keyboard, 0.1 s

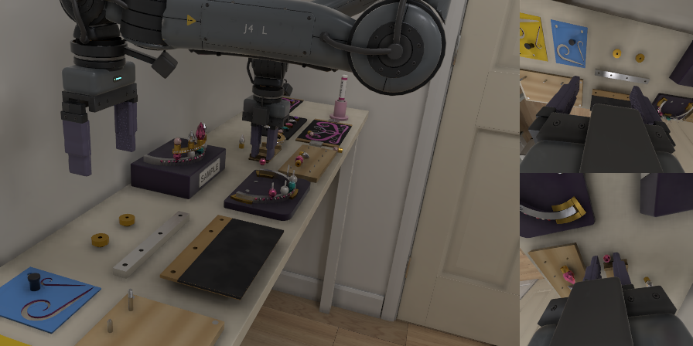R 37 394 1074, 0 100 0, -94 0 33, 25. L -196 256 648, 0 100 0, 33 0 94, 94. Base. Camera 1247, 3 38 92, 100 -8 0

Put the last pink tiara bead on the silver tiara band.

R> f5
